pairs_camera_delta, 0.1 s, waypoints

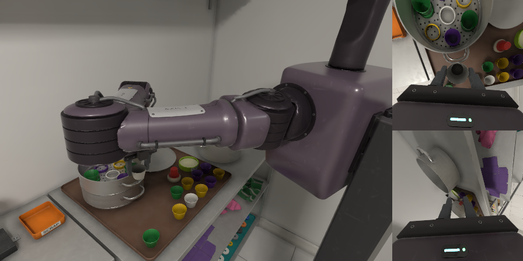R 374 67 1079, -86 34 39, 25 93 -26, 28. L -200 132 786, -15 81 56, 80 -23 55, 52. Base. Camera 676, 6 -89 -45

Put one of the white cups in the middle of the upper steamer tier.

R: position x=+0 y=+0 z=+0 rotation rx=+0.0 ry=+0.0 rz=+0.1 | L: position x=-94 y=-46 z=+58 rotation rx=+0.9 ry=-14.5 rz=-6.7 grip=-7 | base forward=+0 left=-1 turn_left=+0.0
